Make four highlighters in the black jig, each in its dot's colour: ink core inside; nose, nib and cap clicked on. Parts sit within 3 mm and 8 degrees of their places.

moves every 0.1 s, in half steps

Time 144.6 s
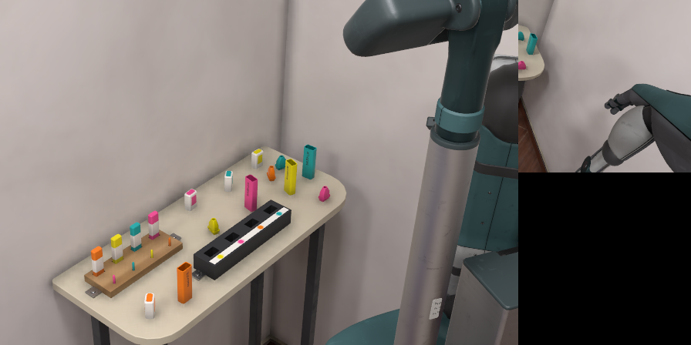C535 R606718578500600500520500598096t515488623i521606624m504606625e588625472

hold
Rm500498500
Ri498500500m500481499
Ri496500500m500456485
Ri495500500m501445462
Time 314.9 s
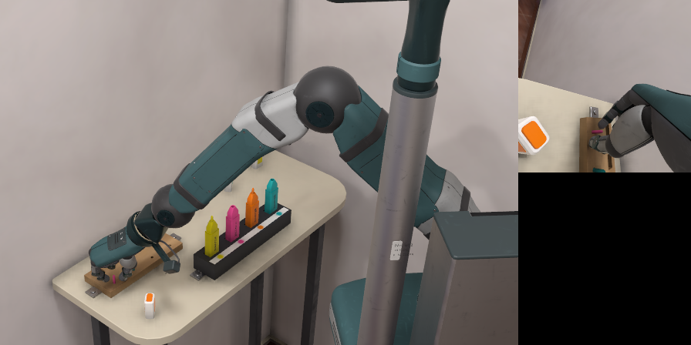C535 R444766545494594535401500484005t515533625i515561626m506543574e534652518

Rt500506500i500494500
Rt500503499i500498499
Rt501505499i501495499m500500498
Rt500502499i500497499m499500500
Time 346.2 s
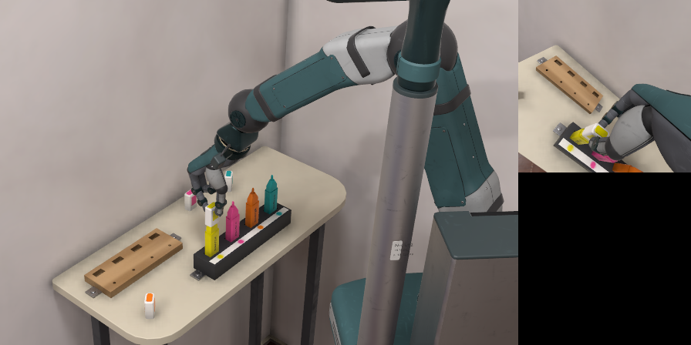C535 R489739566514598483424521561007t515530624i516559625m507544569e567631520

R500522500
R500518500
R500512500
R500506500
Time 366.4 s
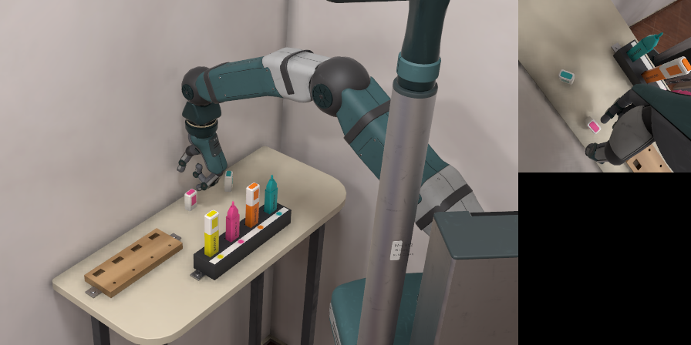C535 R475754613446580526572560465024t515520625i515574626m506544574e542663549

R502502500
hold
R500500500
hold
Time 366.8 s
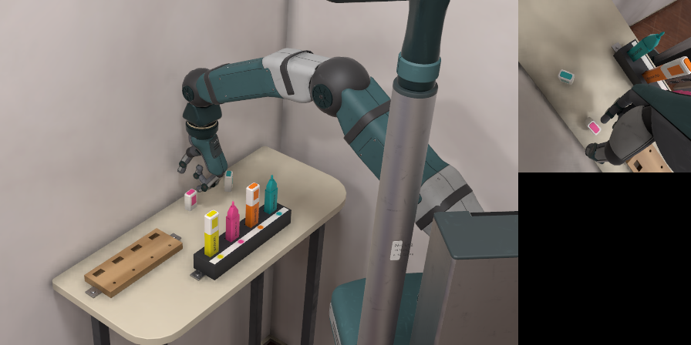C535 R475754613446580526572560465024t515520625i515574626m506544574e542663549

R500508500
R500516498
R498528499500498500500
R498536500
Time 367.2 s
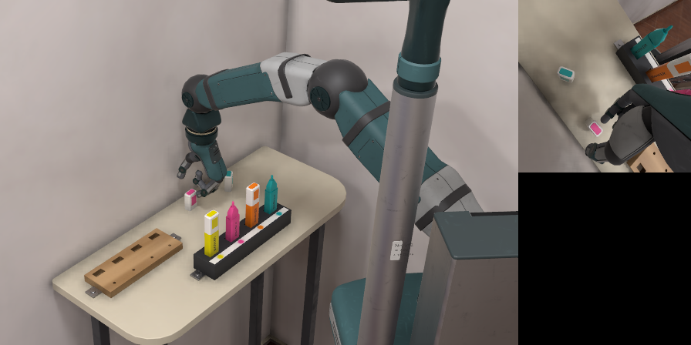C535 R475759612446580526572560466024t515520625i515574626m506544574e541664550

R500538500
R500534500t500501500i500499500
R502526500t500505499i500495499m500500499
R502516500t500503500i500497500m500500501
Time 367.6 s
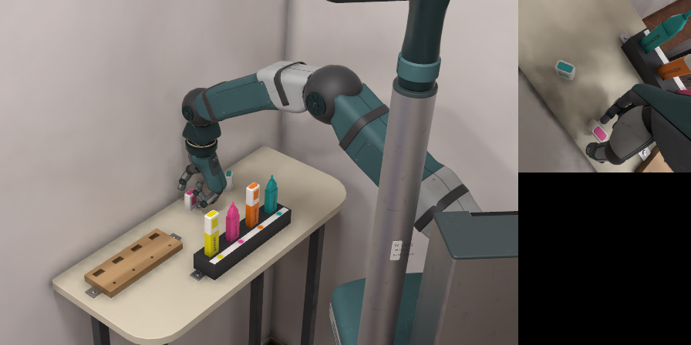C535 R475765612446580526572560466022t515521624i515573625m506544574e540668551

R500506500t500504499i500496499m500500499
Rt500499500i500501500m500500501
Rt500503500i500497500m500500499
Rm500500501
Rt500504500i500496500
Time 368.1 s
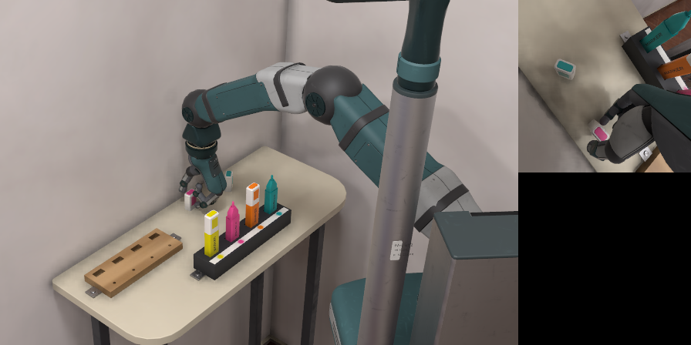C535 R475766612446580526572560466016t515525624i515569625m506543574e540668551

Rt500504500i500496500
Ri500496500
Rt500503500i500496500
Rt500503500i500496500
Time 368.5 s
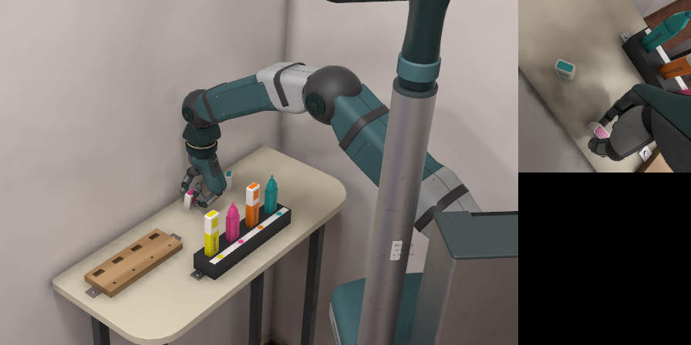C535 R475766612446580526572560466011t515528624i516565625m506543574e540668551

Rt500504500i500496500
Ri500495500
Rt500501500i500498500
Rt500502499i500497499m500500498
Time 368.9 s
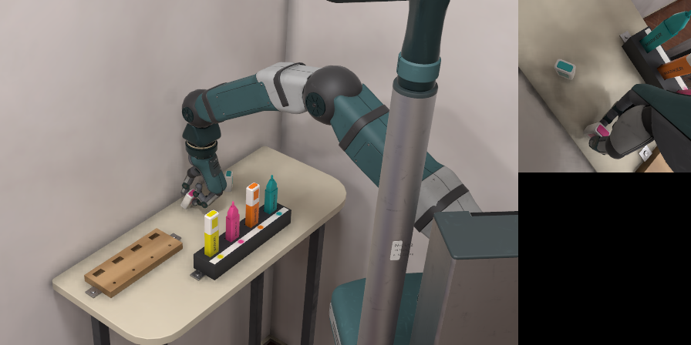C535 R475766612446580526572560466007t515531624i515562626m506543575e540668551

Rt500503499m500500497
R500494500t500505499i500495499m500500497
R500488500m500500497
R500482500i501496499m500500497
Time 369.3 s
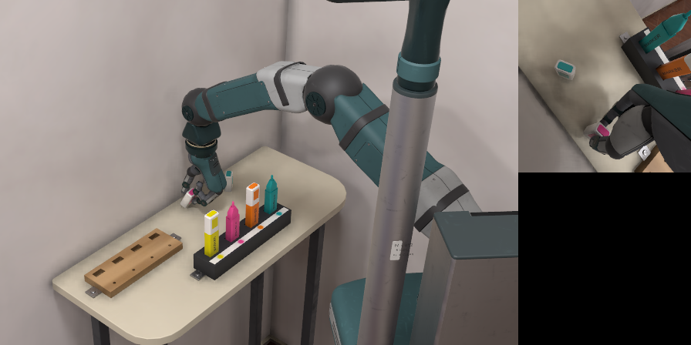C535 R475765612446580526572560466006t515532624i515561626m506544571e540667551

R502478500m500500497
R502480500
R500486500
R500492500
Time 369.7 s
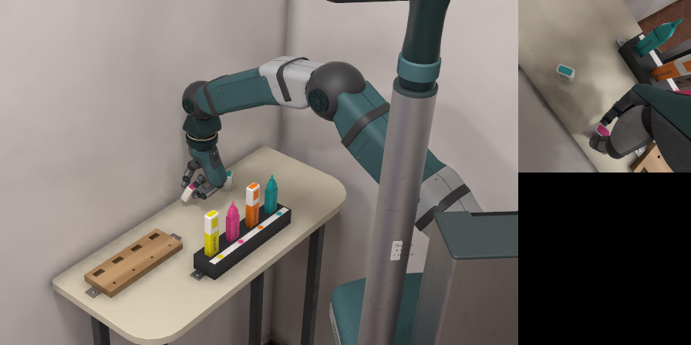C535 R475761612446580526572560466006t515532624i516561626m506544568e541666550

hold
hold
hold
R501498498500494502500
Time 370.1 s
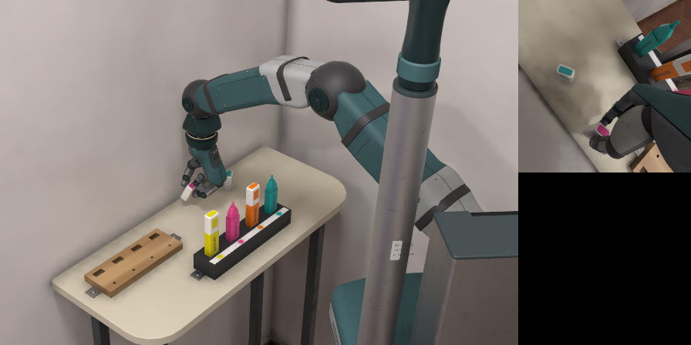C535 R475760612445580526572560466006t515532624i516561626m506544568e541665550

R507494494502484501500
R515486486505462503500
R520478481508444506500
R524474478510432506500
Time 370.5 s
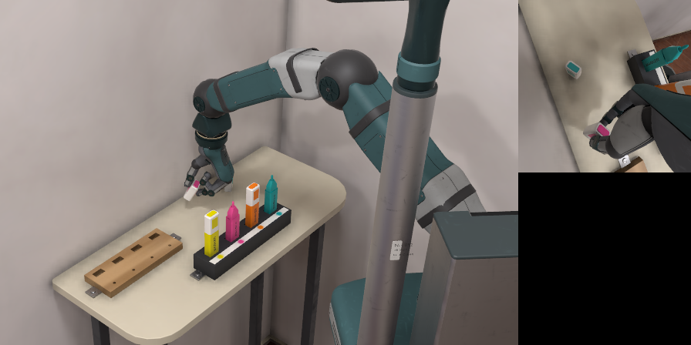C535 R477758609438577514576563487006t515532624i516561626m506544568e545659548

R525472476512428505500
R525472474513426503500
R523472474515426503500
R521472475515426501500
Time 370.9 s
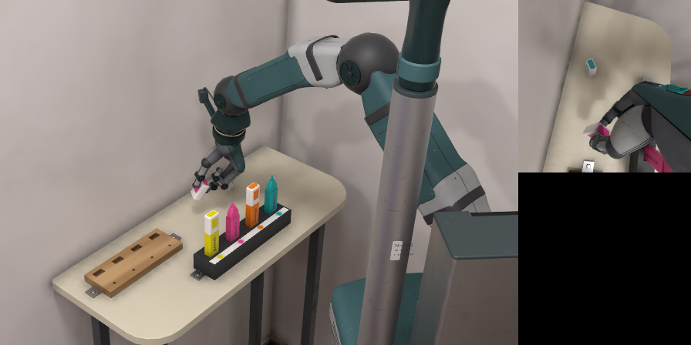C535 R483751602437576483566564540006t515532624i516561626m506544568e552649543

R520472473516426500500
R520470473518426498500
R518470471520426497500
R518470471522424497500
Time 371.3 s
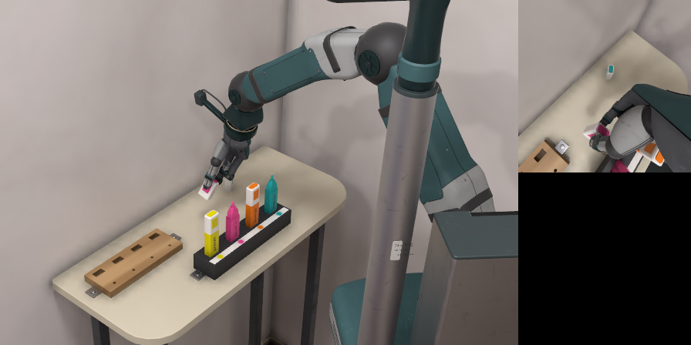C535 R487745595454581463533554577006t515532624i516561626m506544568e558642538

R517470469521424495500
R515470468523424493500t502504499
R513470466525424492500
R515470466525424492500
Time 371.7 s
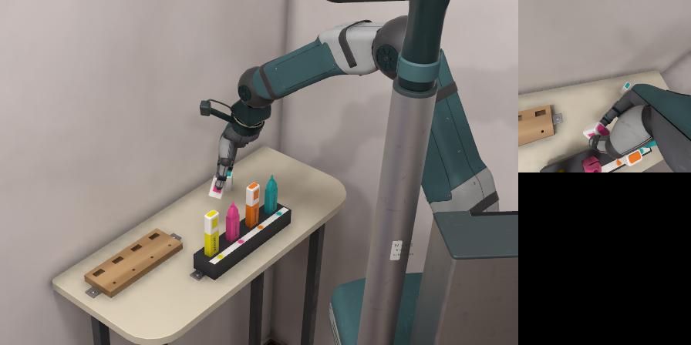C535 R492739588481589460486538591006t516532624i516561626m506544568e563637531

R516470463527424492500
R516470461529422491500
R514470462528424489500
R512474464526434490500
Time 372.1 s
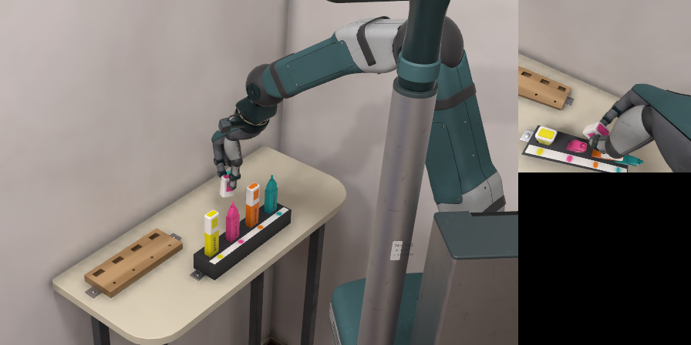C535 R496733581507597476440523577006t516532624i516561626m506544568e569632524

R511480469522444491500
R507490478515460492500
R503500487509476496500
R501510494504488499500t499503499
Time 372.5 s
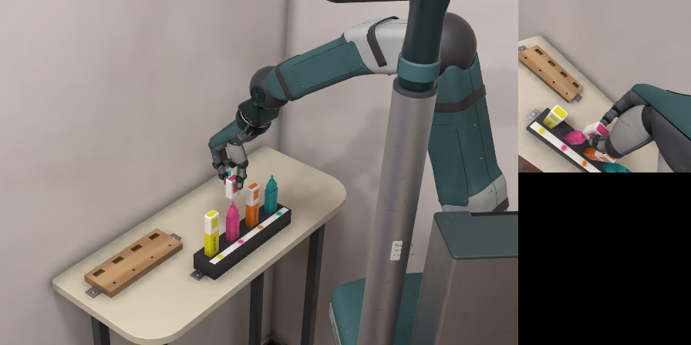C535 R498731578516598490423518561006t516532624i516561626m506544568e573629519

R501514496502496500500
hold
hold
R500500500500500500500
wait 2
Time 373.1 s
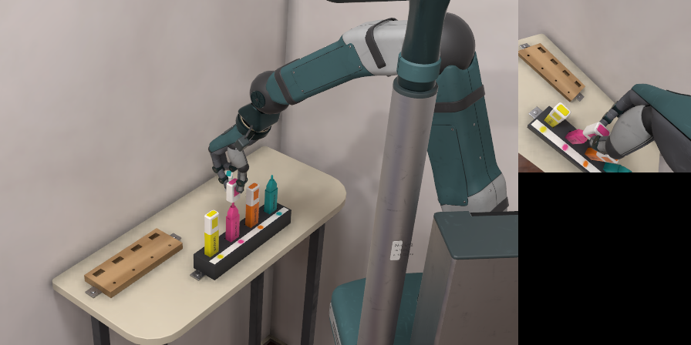C535 R498733577516598491422518560006t515532624i516561625m506544568e572630520

R500504500
R500510500
R500516500
R500520500
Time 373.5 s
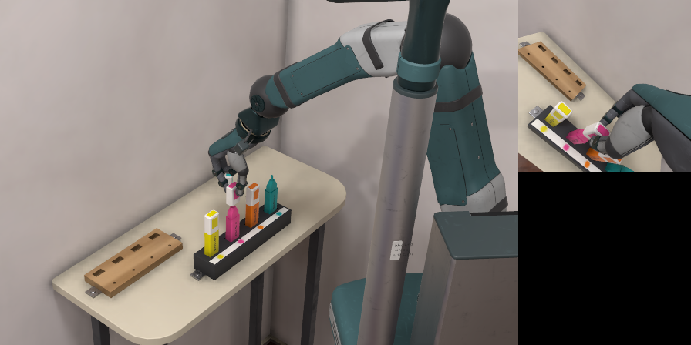C535 R498735577516598490422518560006t515532624i516561625m506544568e572630520

R500524500
R500524500
R502524500
R502522500
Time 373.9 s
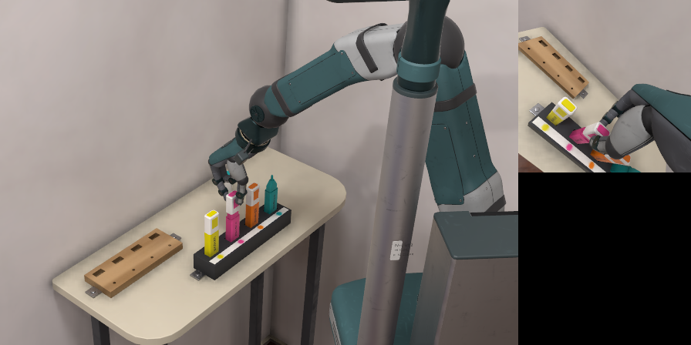C535 R498741577516598490422518560006t515532624i516561625m506544568e569631522

R500516500
R500512500
R500508500
R500504500
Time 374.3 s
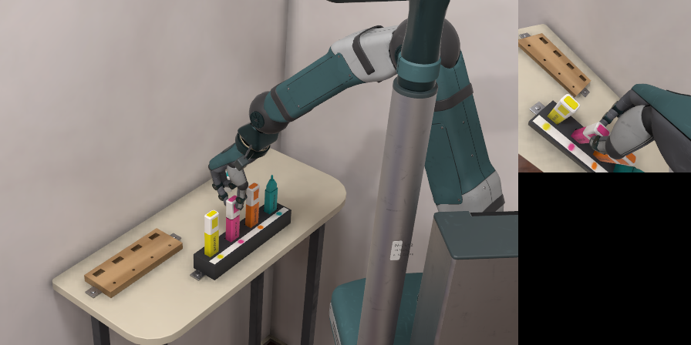C535 R498743577516598491422518560006t515532624i516561625m506544568e568632523

hold
R500500500
Rt501504500
hold
Rt501506499i500494498
